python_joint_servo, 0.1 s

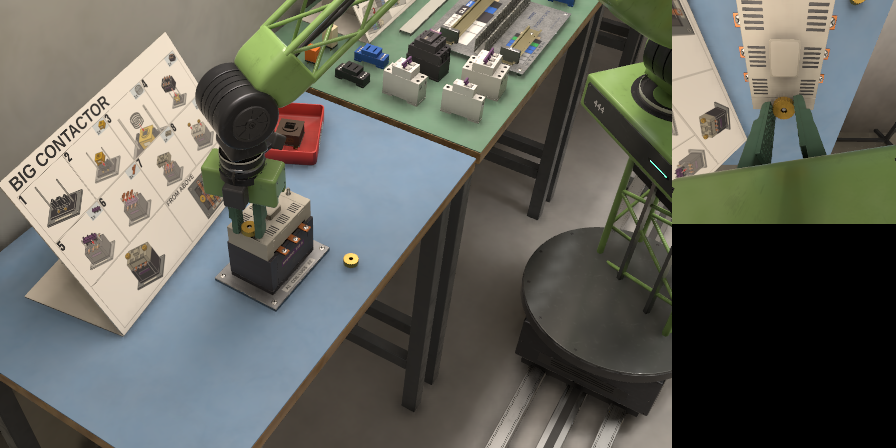R joints -10 46 78 0 55 136, 982 161 126, 0 0 -100, -81 59 0, 25. Torso joints 629. Base. Camera 1154 1017 1024, -24 -66 -71, -94 34 1
arm.servo_j([-0.172, 0.811, 1.365, 0.001, 0.968, 2.371])
arm.gripper.move(0.025)
torso.move(0.629)
base.move(0.000, 0.000, 0.000)

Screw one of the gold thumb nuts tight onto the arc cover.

arm.servo_j([-0.172, 0.811, 1.367, 0.002, 0.967, 2.558])
arm.gripper.move(0.016)
